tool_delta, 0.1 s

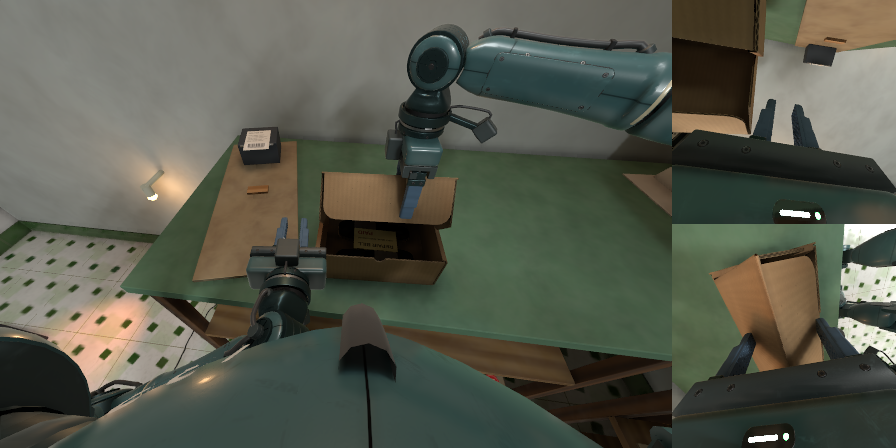R 123 296 339, 0 100 -3, -8 -3 -100, 85. L -75 333 294, -4 12 99, -100 -8 -3, 24. Base. Head 5 48. Camera 485, 0 74 67, 100 0 0

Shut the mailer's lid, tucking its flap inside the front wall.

R500509517516501500495 L500538534490499528506 B500500500
